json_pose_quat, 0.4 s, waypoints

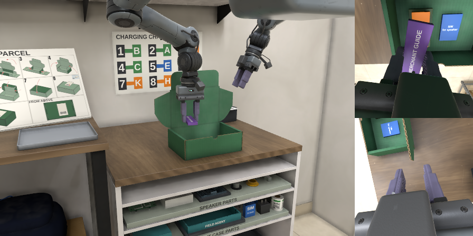R 504 -273 233, 4 47 -88, 99 -11 -1, 35. L 439 13 136, 0 0 -100, -32 -95 0, 35. Base. Camera -471 575 414, 84 -47 -25, -49 -87 -1
{"right": {"position": [0.504, -0.273, 0.233], "rotation": [0.167, -0.723, -0.646, -0.178], "gripper": 0.035}, "left": {"position": [0.439, 0.013, 0.136], "rotation": [0.001, 0.987, -0.162, -0.002], "gripper": 0.035}, "base": [0.000, 0.000, 0.000]}

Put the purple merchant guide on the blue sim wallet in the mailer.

{"left": {"position": [0.434, -0.067, 0.091], "rotation": [-0.002, 0.998, -0.056, -0.001], "gripper": 0.034}}
